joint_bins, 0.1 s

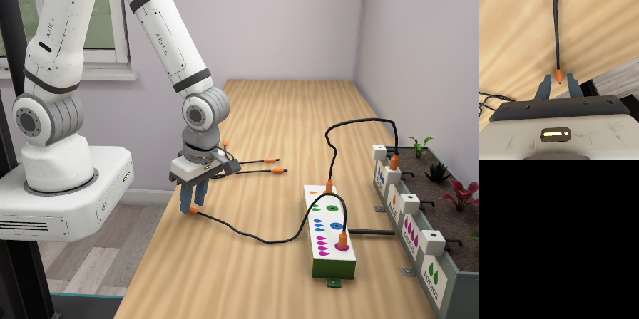R joints 16 21 131 6 41 -168, 385 -81 27, -19 12 -97, -55 -84 0, 32. Torso joints 382. Base. Camera 544 -823 464, -7 91 -41, 100 8 0

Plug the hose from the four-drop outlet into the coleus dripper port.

129 128 129 130 125 127 74 128 128 128 128
